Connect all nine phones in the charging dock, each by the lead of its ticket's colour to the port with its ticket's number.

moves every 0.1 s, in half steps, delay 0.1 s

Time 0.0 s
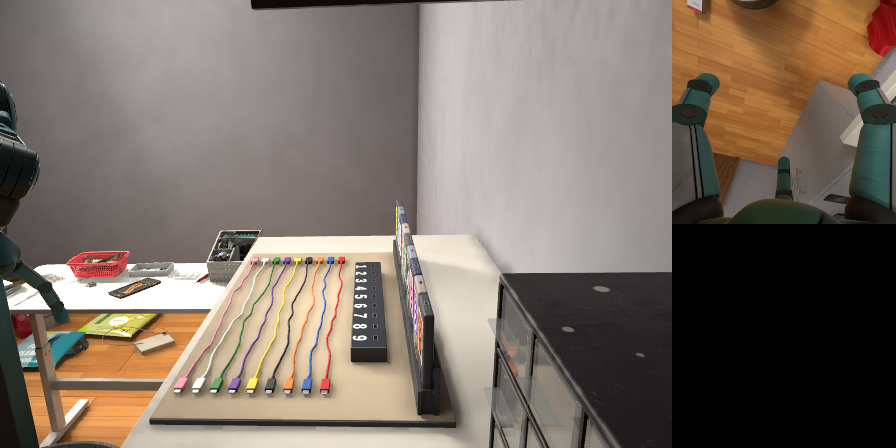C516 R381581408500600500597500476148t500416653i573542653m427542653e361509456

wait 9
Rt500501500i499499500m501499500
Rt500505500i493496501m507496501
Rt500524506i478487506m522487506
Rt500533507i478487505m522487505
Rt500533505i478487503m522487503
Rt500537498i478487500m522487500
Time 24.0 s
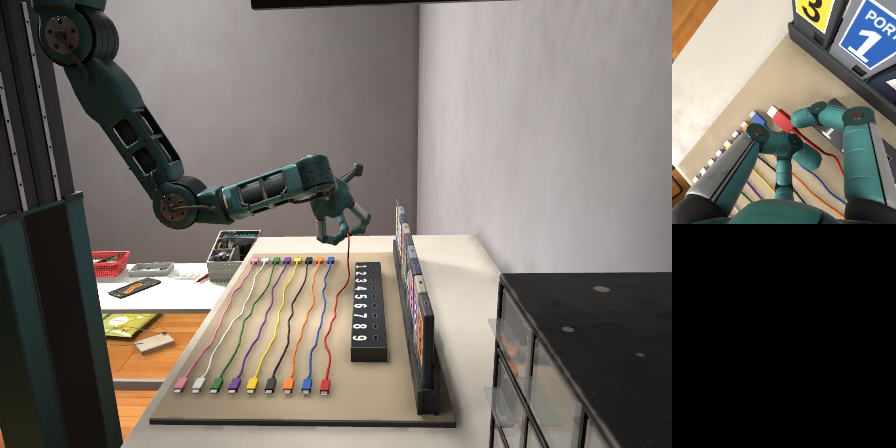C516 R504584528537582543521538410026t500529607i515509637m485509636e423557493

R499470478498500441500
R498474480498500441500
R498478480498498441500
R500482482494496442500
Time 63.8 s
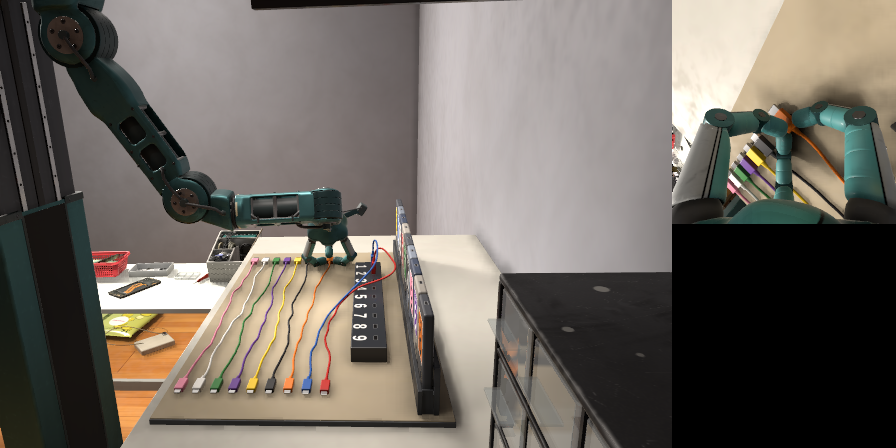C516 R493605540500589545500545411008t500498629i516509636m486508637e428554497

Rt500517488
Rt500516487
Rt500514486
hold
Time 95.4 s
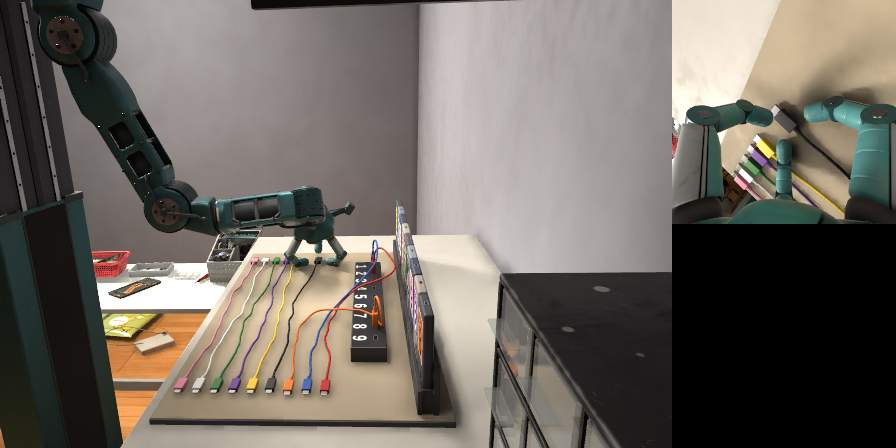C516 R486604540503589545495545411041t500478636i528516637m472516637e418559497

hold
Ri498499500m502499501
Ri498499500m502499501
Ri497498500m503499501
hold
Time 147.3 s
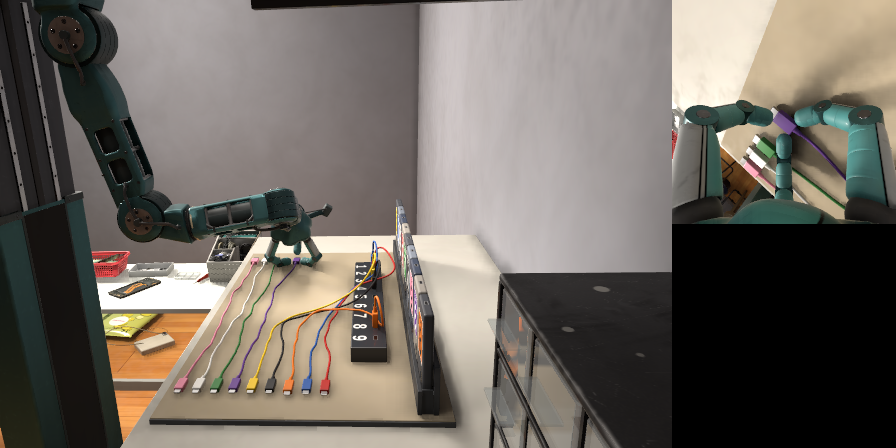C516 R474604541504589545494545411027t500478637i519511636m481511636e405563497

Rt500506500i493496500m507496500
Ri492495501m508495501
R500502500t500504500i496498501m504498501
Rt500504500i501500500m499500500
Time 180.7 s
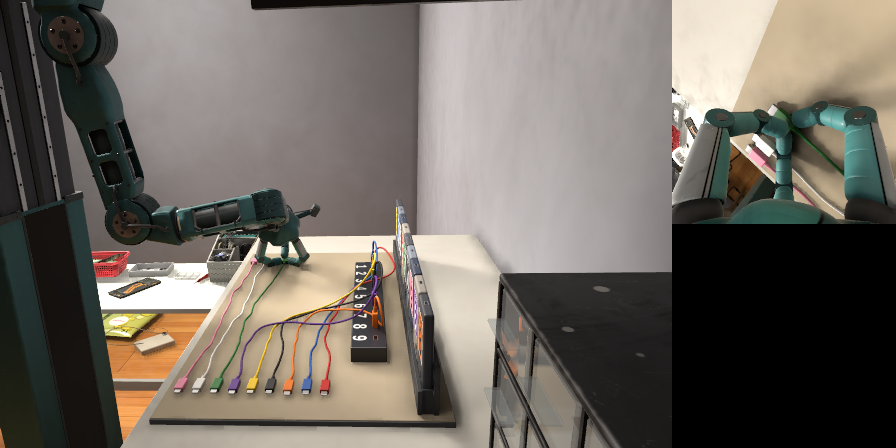C516 R467605541503589545495545411010t500495629i516509636m486508637e399564497

Rt500517493
Rt500517492
Rt500517488
Rt500516486
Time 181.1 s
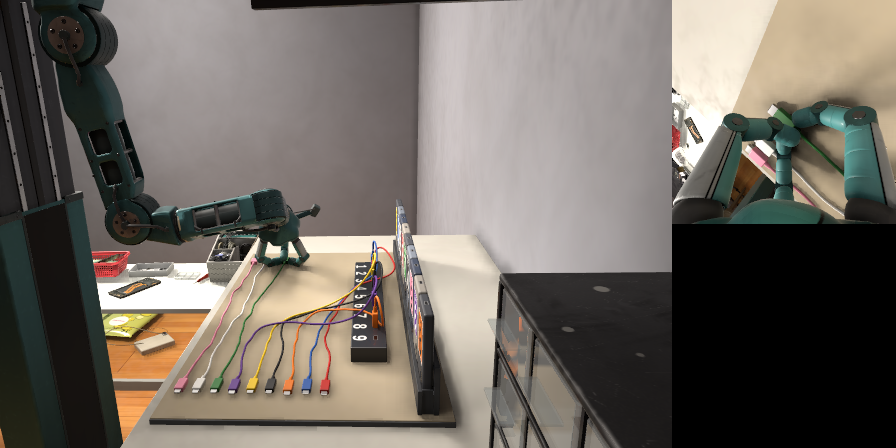C516 R467605541503589545495545411014t500511623i516509636m486508637e399564497

Rt500514487
hold
hold
hold
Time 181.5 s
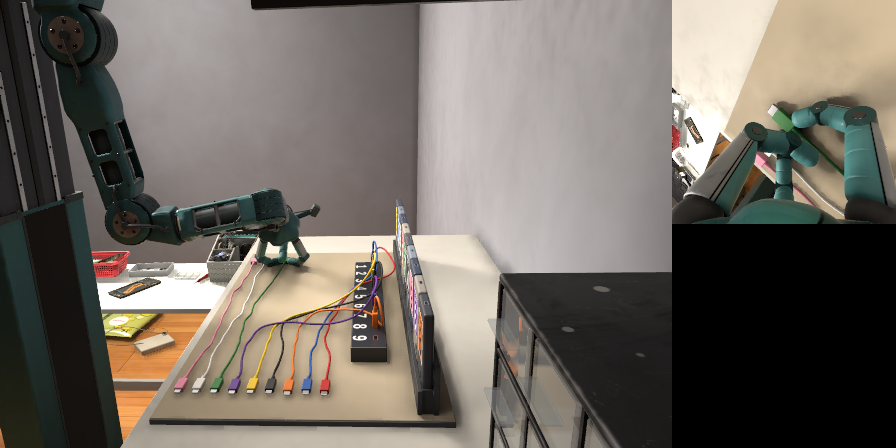C516 R467605541503589545495545411026t500529608i516509636m486508637e399564497

hold
R501476485
R503446467500500498500
R511424446499500478500
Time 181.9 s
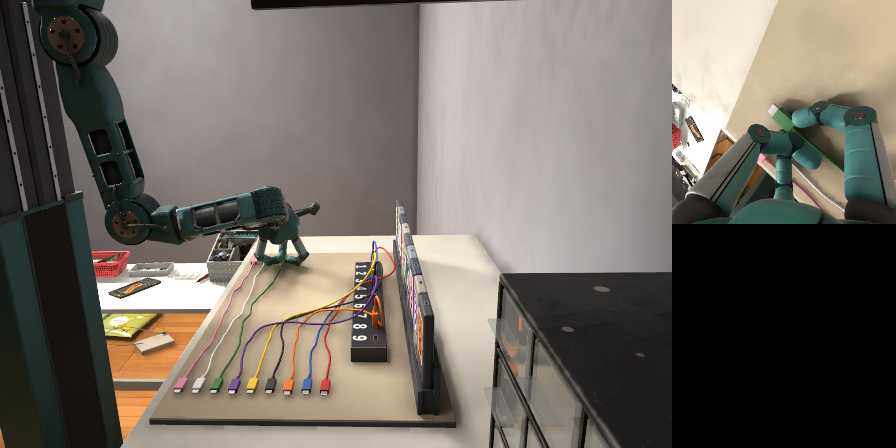C516 R467602539503589545495545411026t500530607i517510637m486508637e399564497

R513424436499500457500
R514434433498500445500
R517446437498500443500
R520458440498500441500
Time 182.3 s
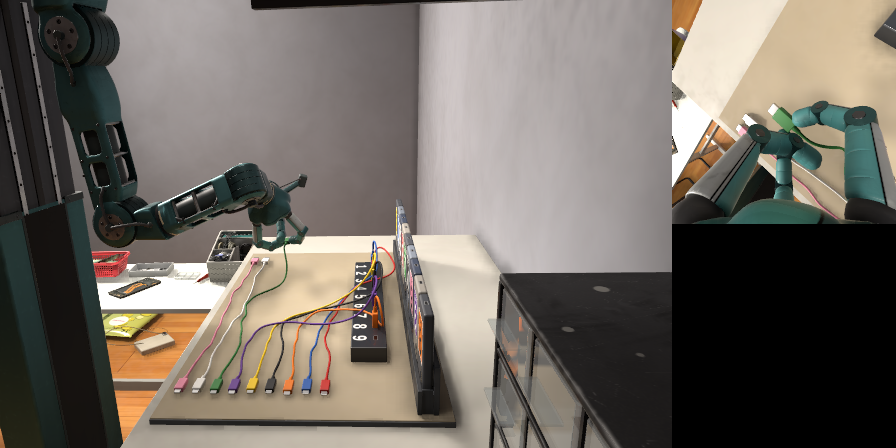C516 R470587526529585544509544410026t500530607i517510637m486508637e394565495

R522464442497500439500
R523470444495500440500
R523472444495500440500
R523476446497500439500
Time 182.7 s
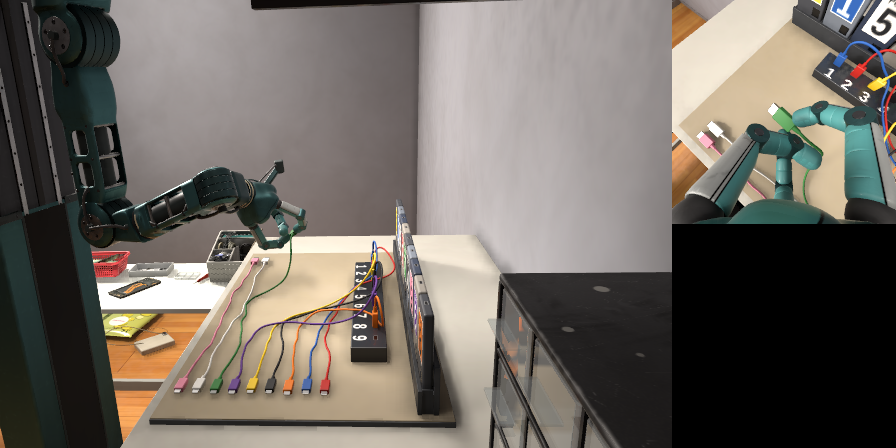C516 R475579514561567542526534409026t500530607i517510637m487508637e386565496

R525478445495498440500
R525480447489496441500
R527482447483494442500
R527486447478494443500
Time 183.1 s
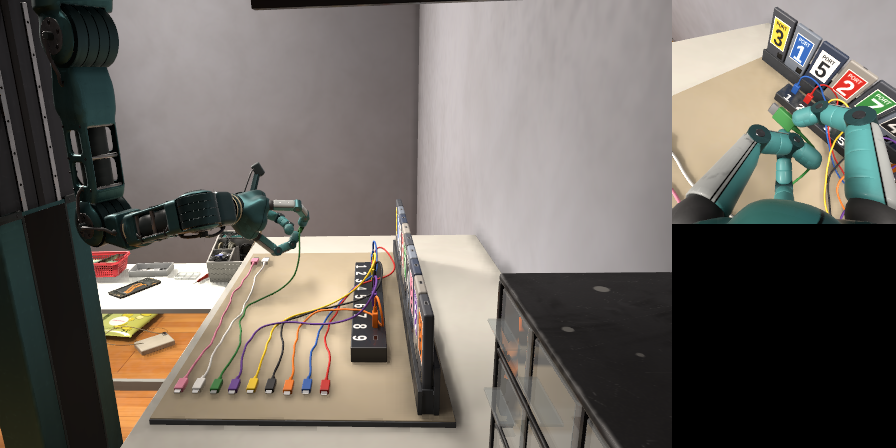C516 R480574504581542541537518409026t500530607i517510637m487508637e384565497

R527490447474496446500
R527492447470496447500
R529492447467498450500
R531492446463502453500
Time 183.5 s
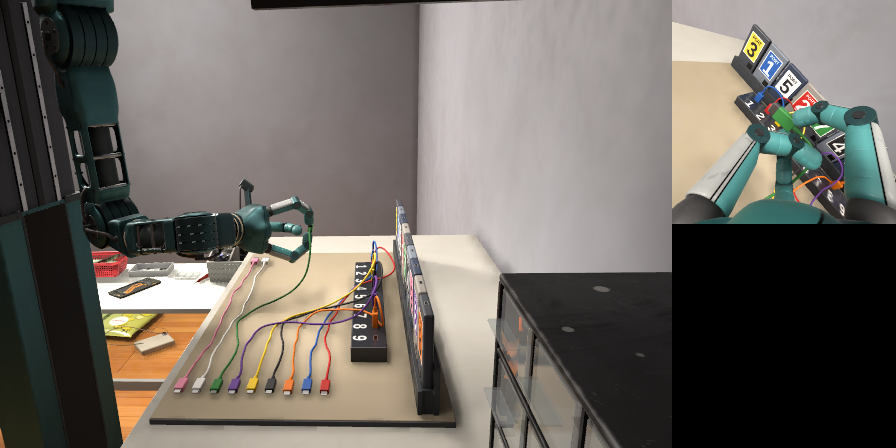C516 R486571492591512539541482411026t500530607i517510637m487508637e388565494

R533496446460506456500
R537498443456508465500
R538500441449512474500
R538504439446516489500
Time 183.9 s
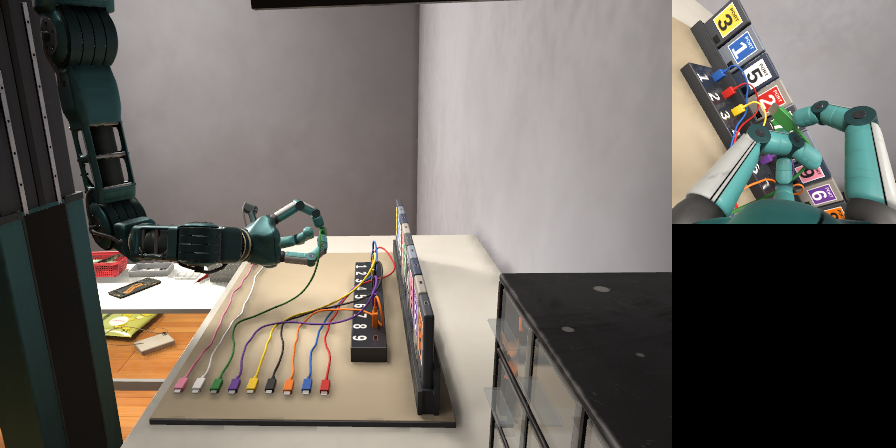C516 R493570480594497535528447420026t500530607i517510637m487508637e393564490

R536508441443518500500
R537508445443518510500
R535512452444516514500
R533514454445516518500
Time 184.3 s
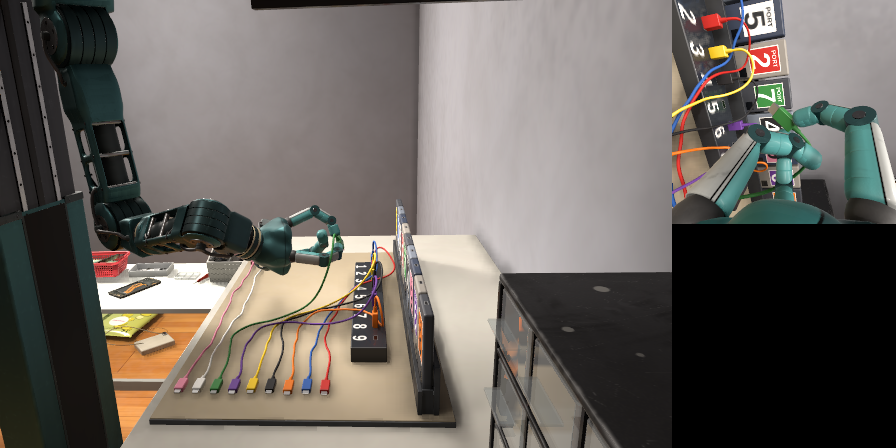C516 R501572468597510523521419445026t500530607i517510637m487508637e398564486

R530518459443514521500
R528522461443512521500
R527530465445512522500
R528540467445510522500
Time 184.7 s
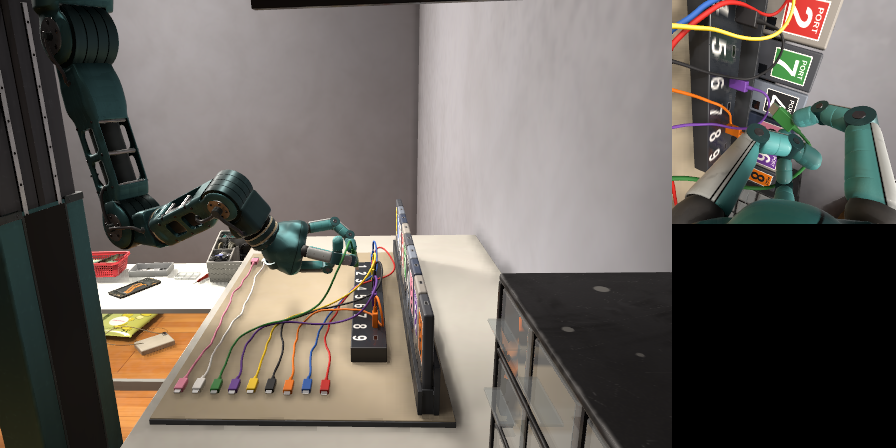C516 R507577459595529507530407478026t500530607i517510637m487508637e403563485

R529550473449506521500
R529560482466504513500
R524564489
R513548493
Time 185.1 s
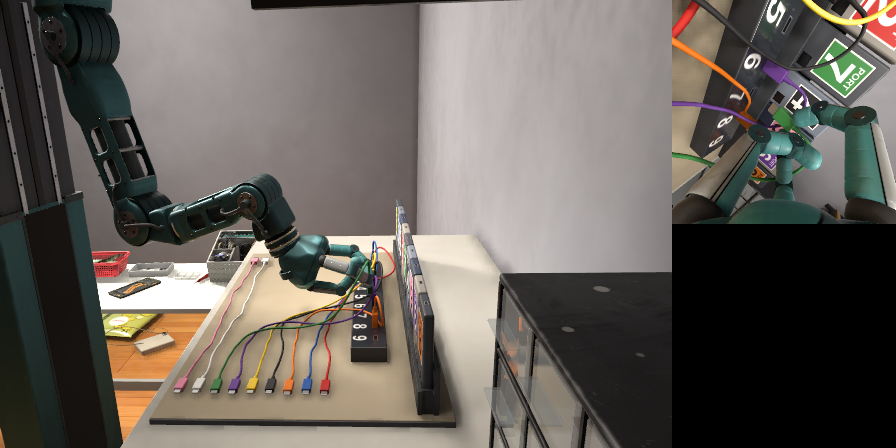C516 R512586454591540494540409502026t500530607i517510637m487508637e408561485

R503524497
R500508498
R500504498
hold
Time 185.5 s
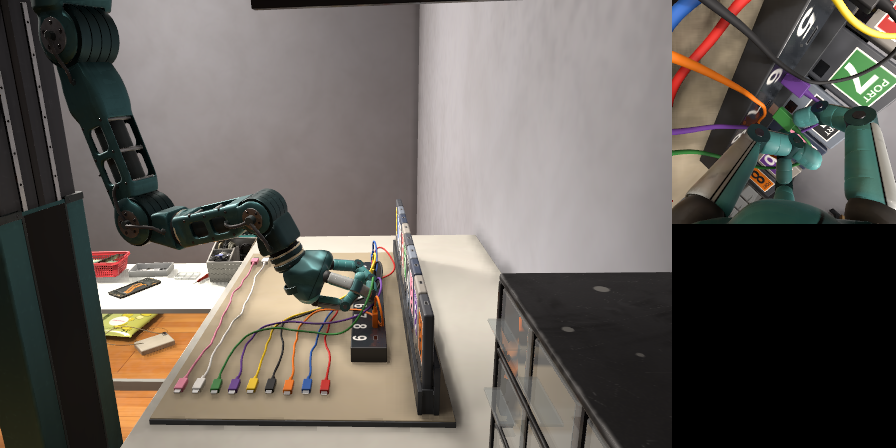C516 R513592453591541493541409503026t500530607i517510637m487508637e409561485

hold
R502504498
R502506498
R497506495
R494502491
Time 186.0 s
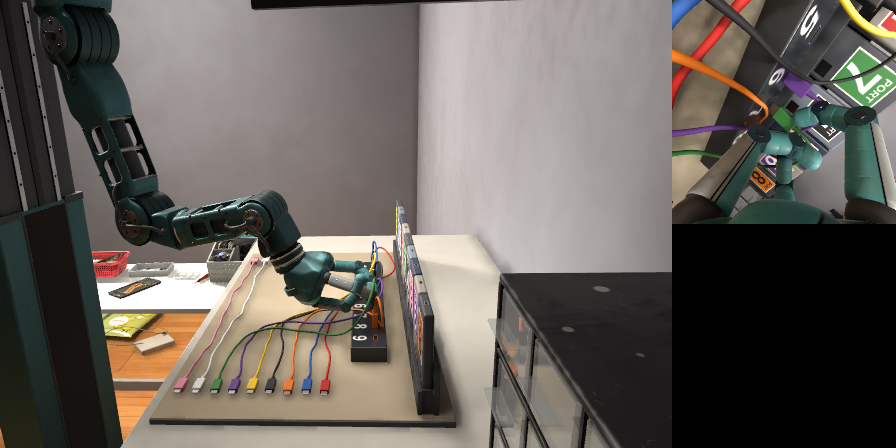C516 R514593452591541493541409503026t500530607i517510637m487508637e409561485

R494502493
hold
R502500502
R505498505
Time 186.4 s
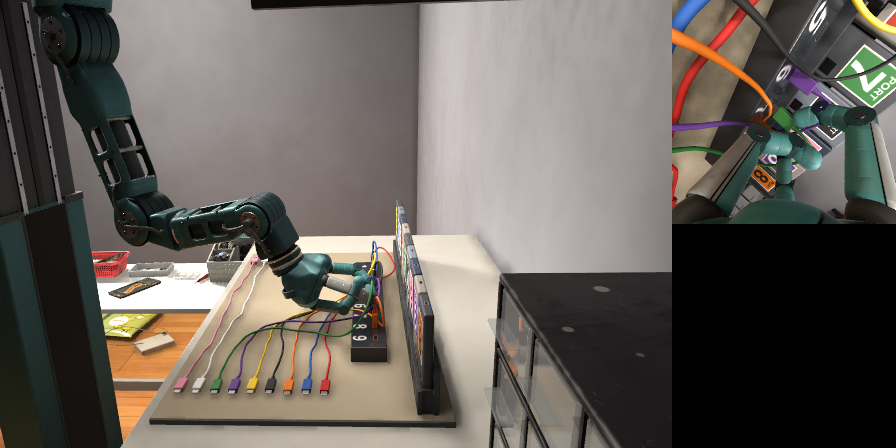C516 R513593451591541493541409503026t500530607i517510637m487508637e409561485

hold
hold
hold
R500500502
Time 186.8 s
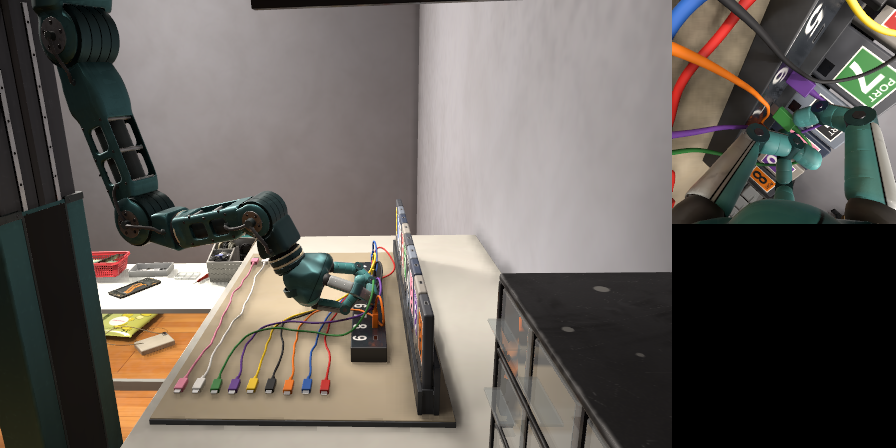C516 R513593452591541492541409502026t500530607i517510637m487508637e409561485

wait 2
R500502502
R500504502
hold
R498504502
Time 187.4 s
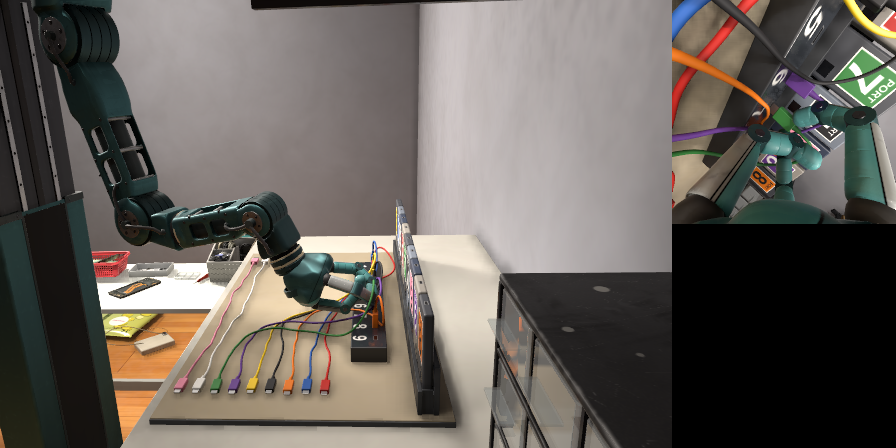C516 R514593452591541492541409503026t500530607i517510637m487508637e409561485

hold
R502504500
R503504497
R502504498
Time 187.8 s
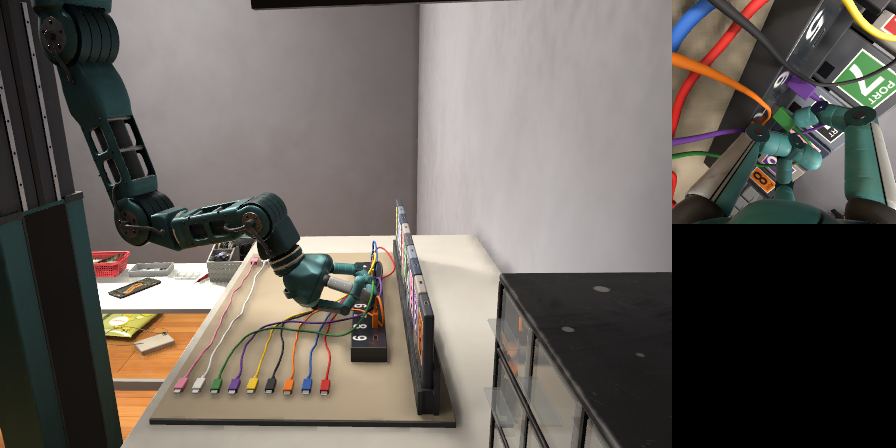C516 R513594452591540493541409503026t500530607i517510637m487508637e409561485

R500504500
R500506500
R500508500
hold
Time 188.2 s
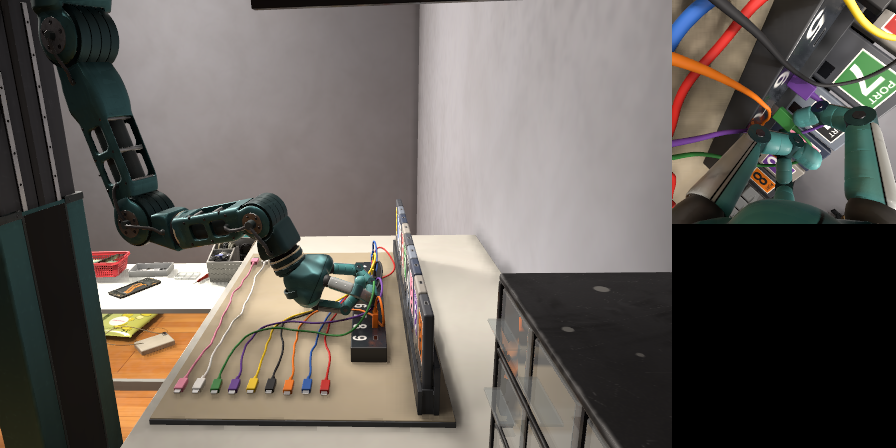C516 R514594452591540493541409503026t500530607i517510637m487508637e409561485

hold
R500510500501500504500
R500512500
R500514500501500506500
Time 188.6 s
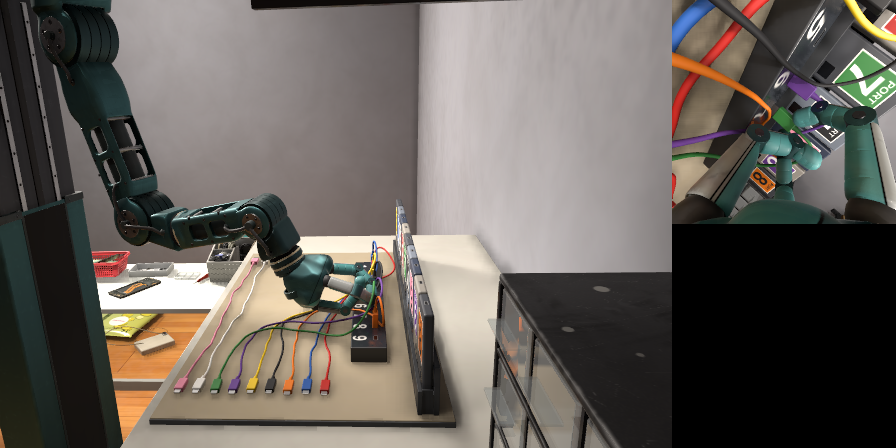C516 R514594452591540493541409503026t500530607i517510637m487508637e409561485

R500516500
R500518500499500506500
R500518500499500506500
R500518500
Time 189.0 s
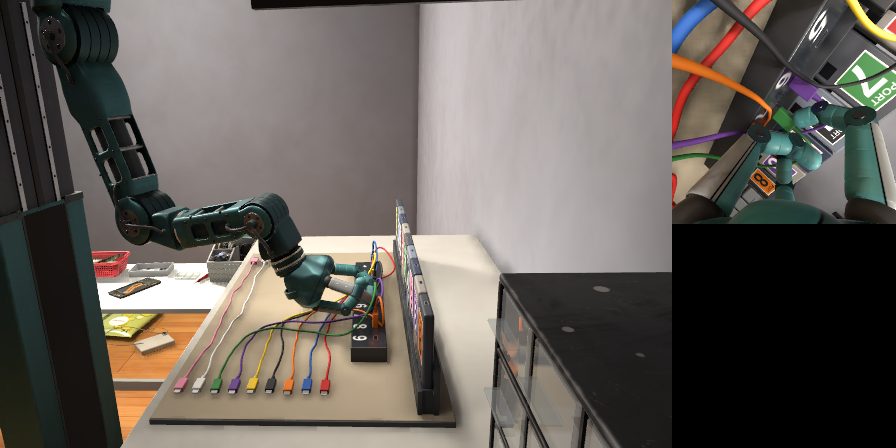C516 R514594452591542493542409503026t500530607i517510637m487508637e410561485

R498520500
R498522500
R498522502
R498522502
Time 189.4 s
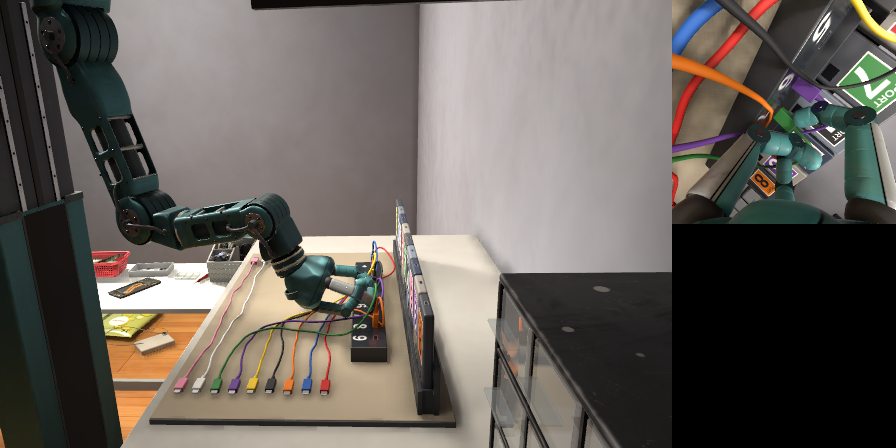C516 R514595452590542493543410503026t500530607i517510637m487508637e410561485

R498522502
R500520502
hold
hold
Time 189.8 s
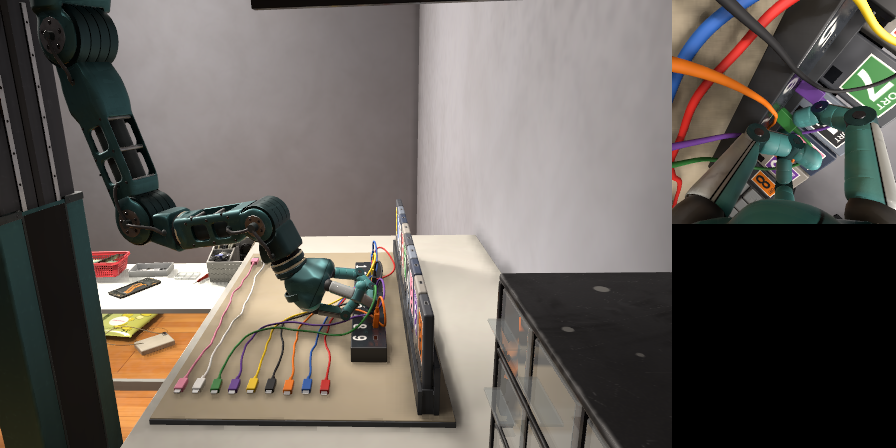C516 R514596452590542493543410503026t500530607i517510637m487508637e410561485

hold
R500510502t500499501
R500504502i487492491m513493491
R500502502
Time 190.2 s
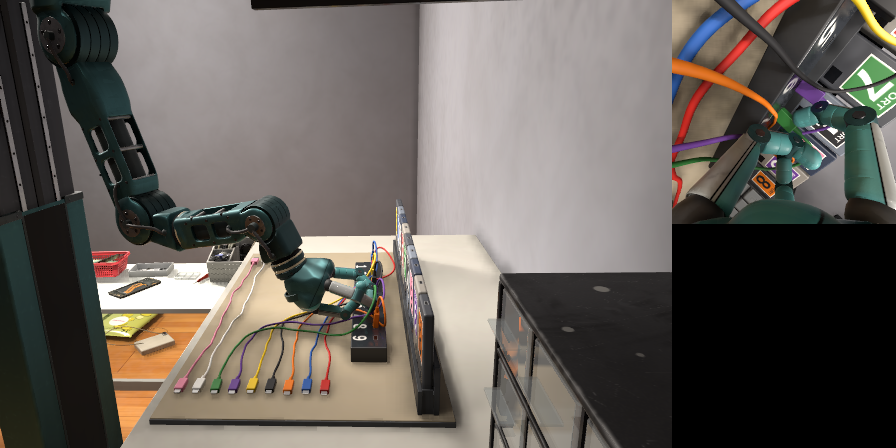C516 R513596452590543493543410502026t500529607i517510637m487508637e410561485

hold
hold
Ri501500500m499500500
Ri499500500m499500501
Rm501500500
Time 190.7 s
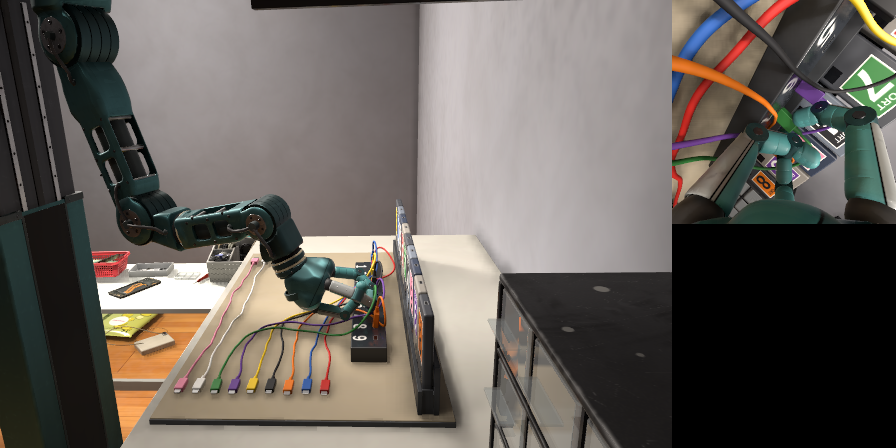C516 R513596452590544493544410502026t500529608i517510637m486508637e410561485

hold
Rt500499500m501500500
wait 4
R492500500t500500498i498499501m502499501
R484498501t500501498
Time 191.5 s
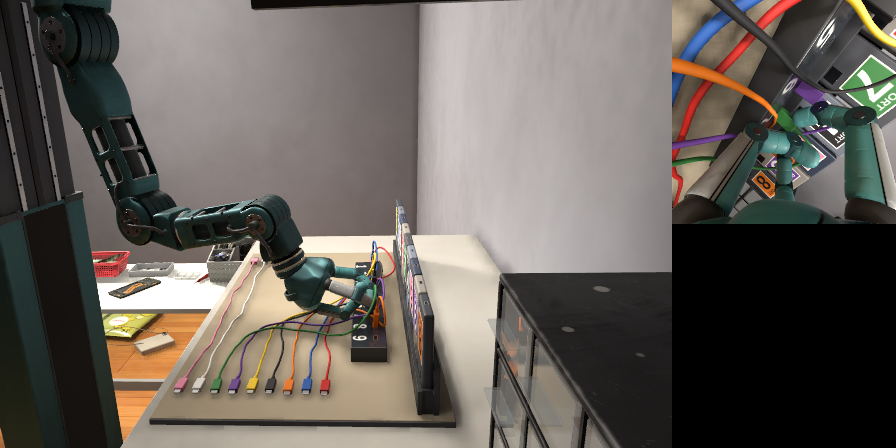C516 R513596452590544493544410502025t500528608i516509637m486508638e410561485

R476496501t500501498
R469494500t500501498i498499501m502499501
R457490501502500502500
R457484501504500501500t500499500i498499501m502499501
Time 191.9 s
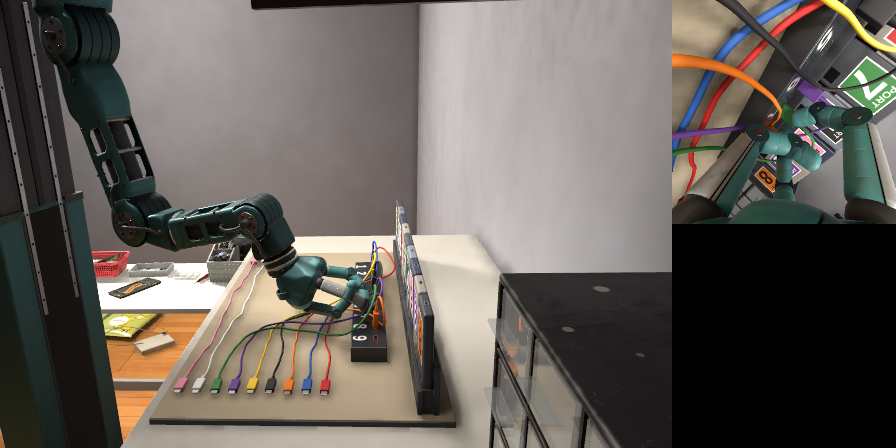C516 R509596453589544493544410502024t500529605i515509639m487507639e406562486

R480478502507500505500
R509474502509502504500t500499500i498499500m502499500
R519482502i498499500m502499500
R511494502502500502500t500500498i498499500m502499500
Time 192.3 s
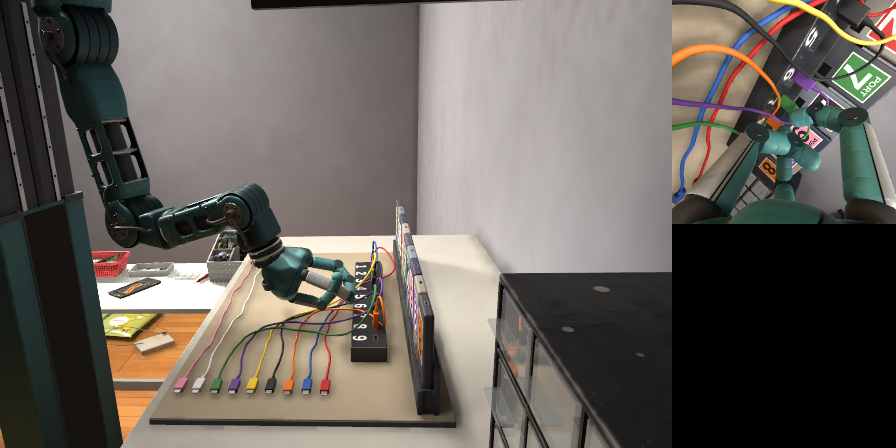C516 R504591453588546494546411498020t500528605i513508640m489506640e404562486

Ri498499500m502499500
Rt500500498i498499500m502499500
Rt500502503i495497503m501499504
hold
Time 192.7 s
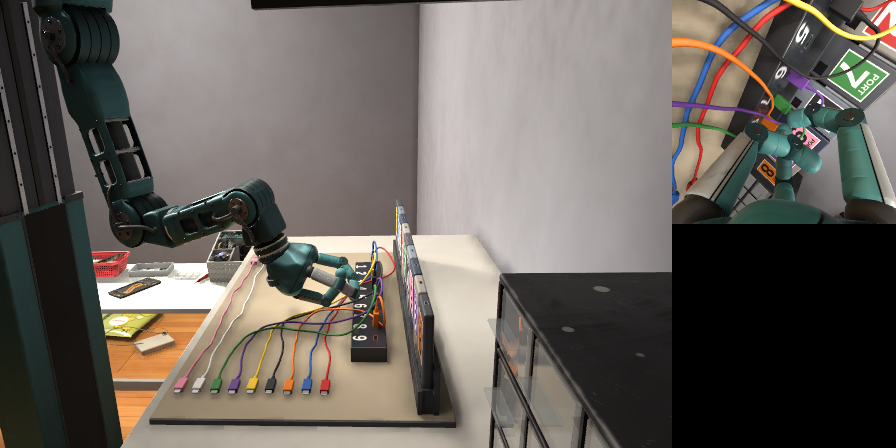C516 R506591454588547495547412497017t500528603i511506640m491505640e406562486

Rt500501503i498499504m499500505
Rt500500499i502501505m497502505
Ri504502505m496502505
Ri504503506m495503506
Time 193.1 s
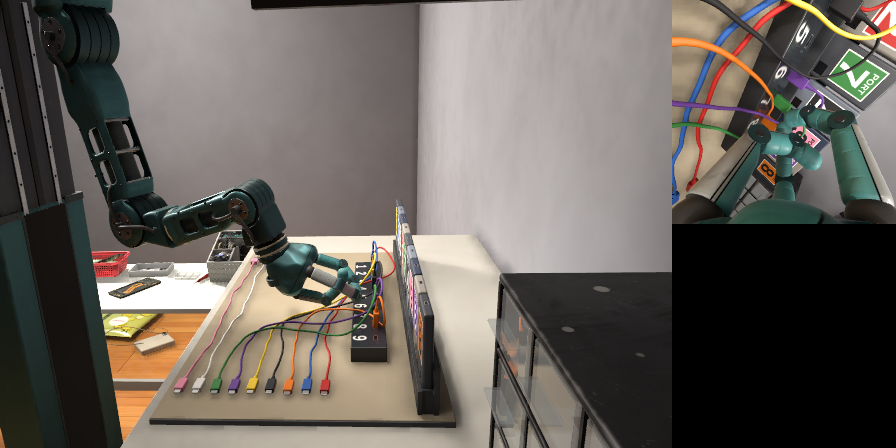C516 R506591454588547495547412497017t500529606i509505645m490506646e406562486

Ri505503505m496502504
Rt500500501i504502504
Rm499501501
Rt500500502
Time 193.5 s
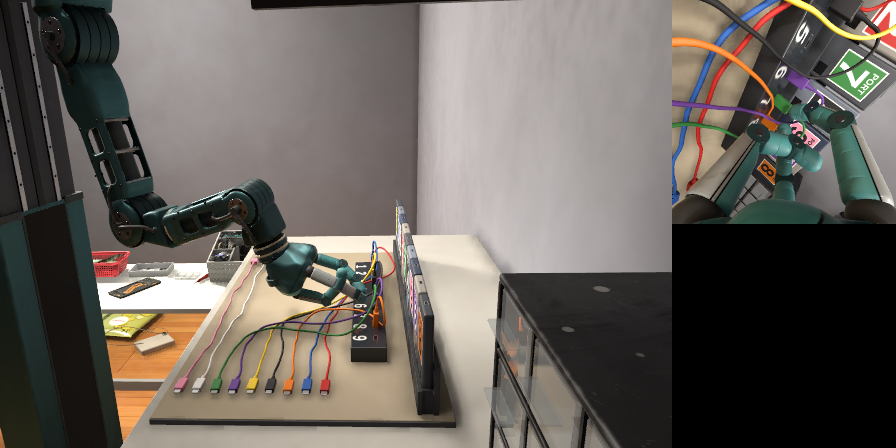C516 R506591454588547495547412497026t500530605i515509652m485509652e406562486

hold
hold
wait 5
R508500500
R518502498
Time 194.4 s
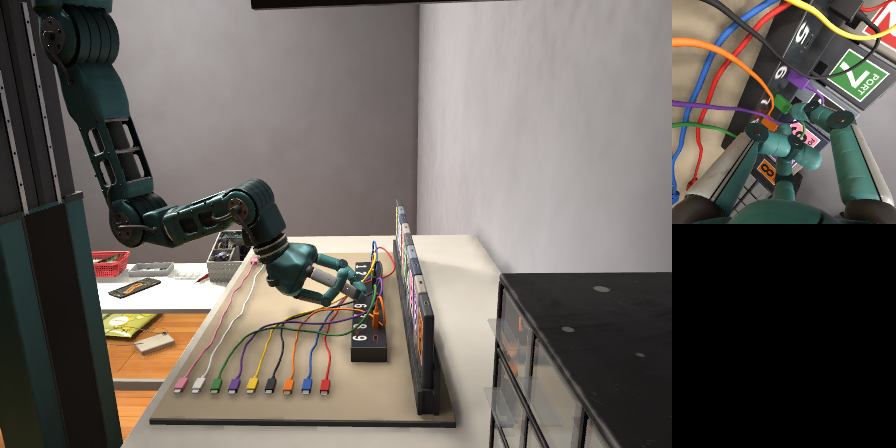C516 R506591454588547495547412497026t500529607i515509652m485509652e406562486

R524504499
R522504499
R518502500
R514498499
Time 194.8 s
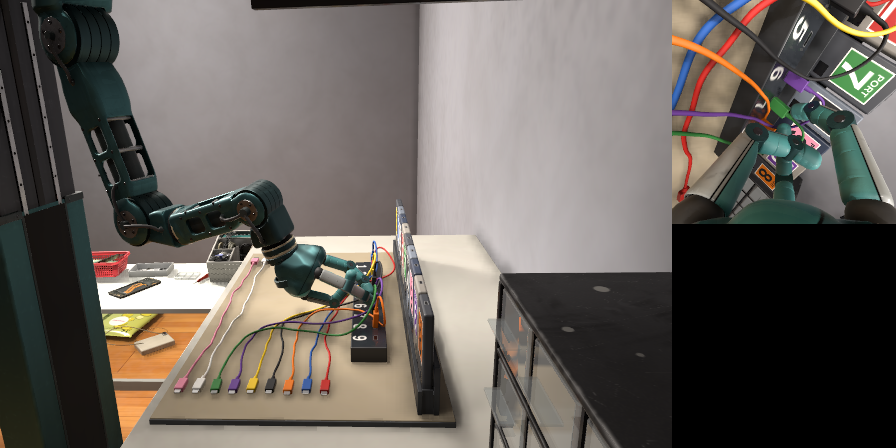C516 R510591453588547495547412497026t500530607i515509652m485509652e409561485

hold
R502500500
hold
hold
Ri492495500m508495500
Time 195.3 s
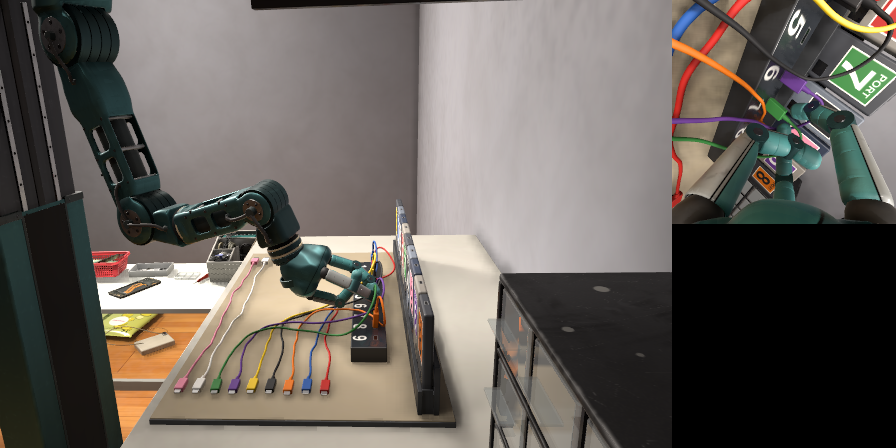C516 R512591453588547495547412497026t500530607i515509652m485509652e411560484

hold
hold
hold
Ri495497499m505497499
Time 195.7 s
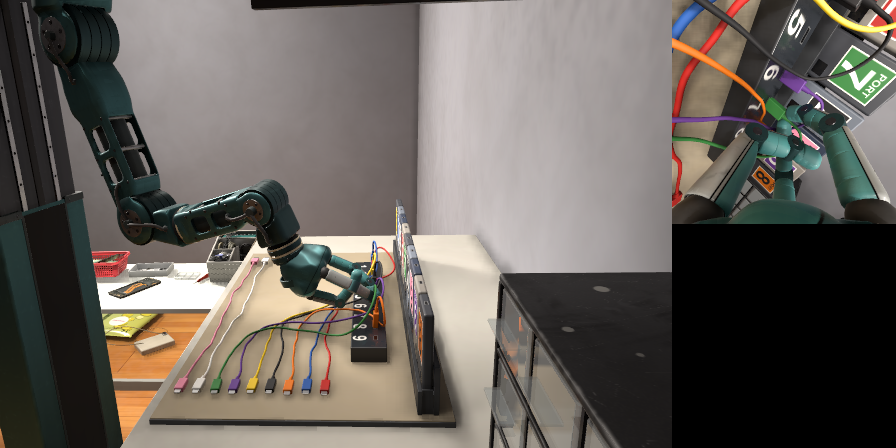C516 R511591453588547495547412497018t500529607i510506653m490506653e411560484

Ri493496498m507496498
Ri491495497m509495497
Ri489494495m511494495
Rt500500498i488493493m512493492
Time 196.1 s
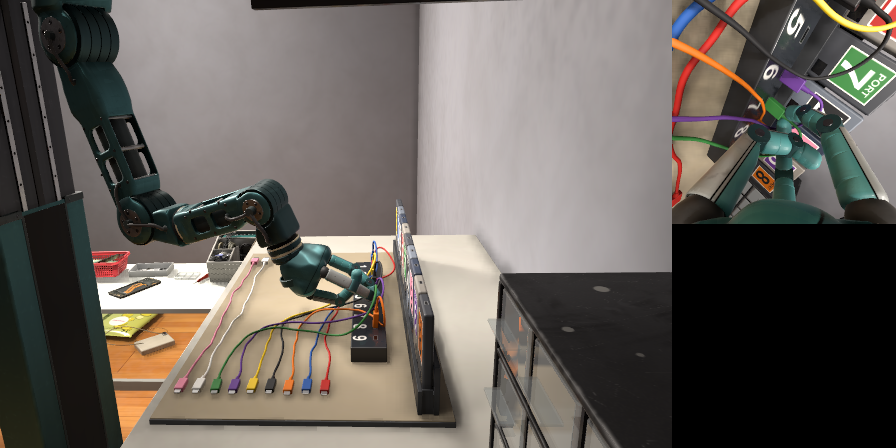C516 R511591453588547495547412497016t500529607i509505654m491505654e411560484

Ri488493492m511494492
hold
hold
R500500500
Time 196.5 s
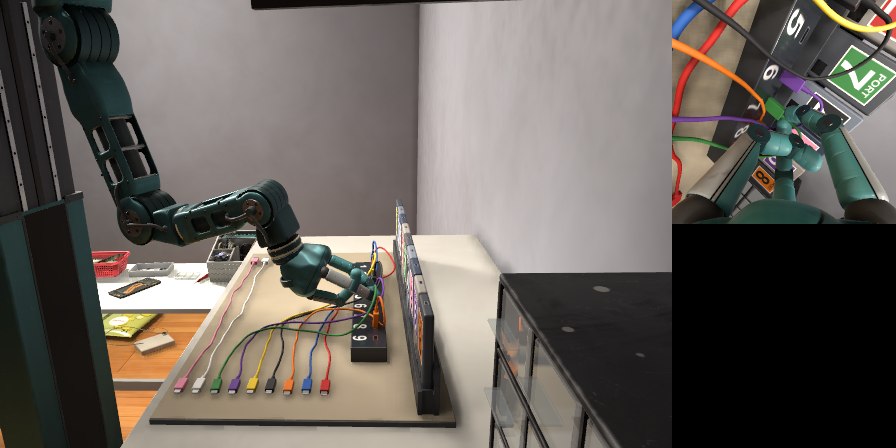C516 R512591453588547495547412497016t500529605i508505653m491505653e411560484

hold
R500502502
R500504502
R500506500
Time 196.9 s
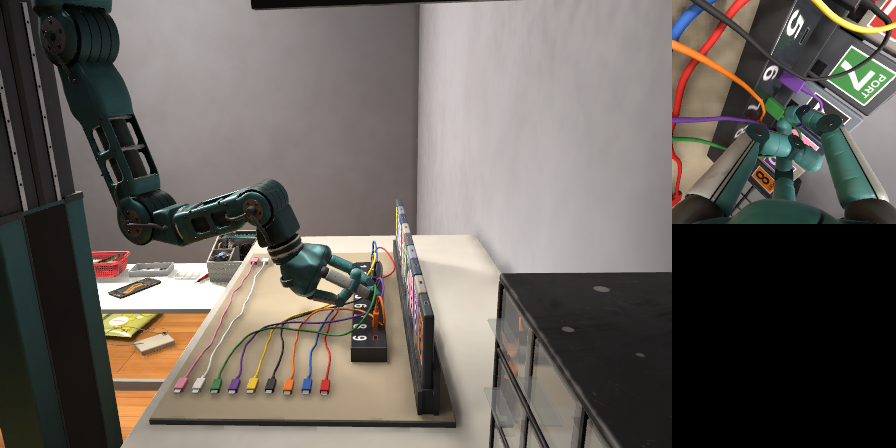C516 R512591453588547495547412497016t500529605i508505653m491505653e411560484

R500508500
R500512500
R500514500t500500499i499499499m503498499
Ri498499498m504498498
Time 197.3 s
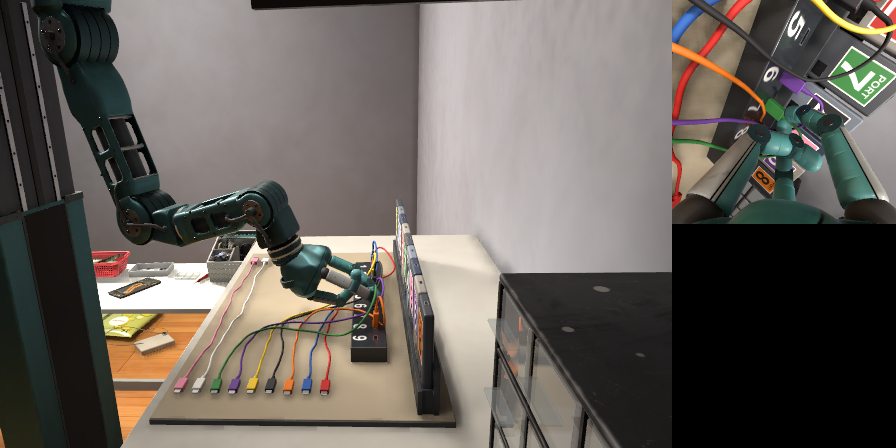C516 R512591453589546495546411497016t500529605i508505653m491505653e410560484

Ri497498497m506497498
R500506500t500500501i494497496m507496497
R498500500t500500502i492495496m509495496
Rt500500502i490494496m510494495
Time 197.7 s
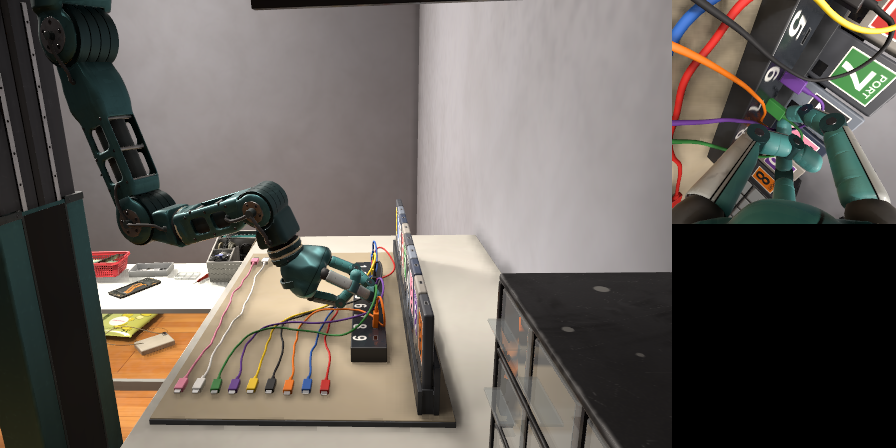C516 R512591453588546495546411497017t500529605i510505653m491505653e410560484

hold
hold
R500502500i506504500m494504500
Rt500500499i509505500m491505500
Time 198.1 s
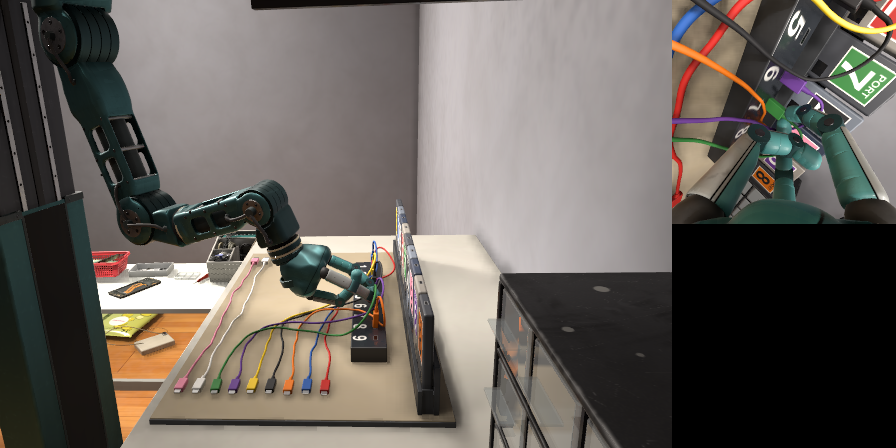C516 R511591453588547495547412497016t500529606i509505653m491505654e410561484

Rt500500498i509505499m491505499
Ri507504500m493504500
Ri501501500m499501500
Rt500500501i499499500m501499500
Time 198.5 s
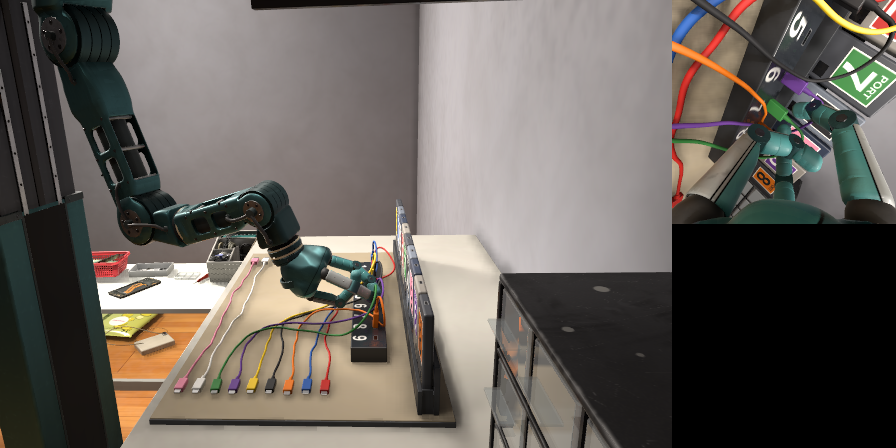C516 R512592453588547495547412497030t500529604i518510653m483510653e411560484

hold
Rt500500502i498499500
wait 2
R476494501t500500499
R456486503502502500500t500500499
